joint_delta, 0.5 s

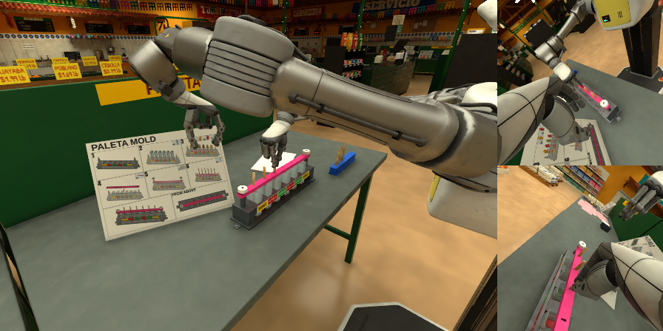R joints 74 32 -61 107 81 -61 4, 572 109 955, -4 5 -100, 13 99 5, 0, tips 17 41 134, 18 54 135, 7 49 68, -11 47 60. L joints 100 70 -89 73 146 -90 -84, 641 345 1086, 0 0 -100, 29 96 0, 41, tips 14 -22 134, 25 -79 136, 7 -80 135, -11 -43 71. Torso joints 662. Base. Camera 122 742 1328, 60 -67 -44, -75 -67 -1

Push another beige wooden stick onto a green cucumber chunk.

R499501500503500499502500t500497500i499503501m500500500r500500500 L500500500500500500500499t500500500i500499500m500500500r500500500 B500500500
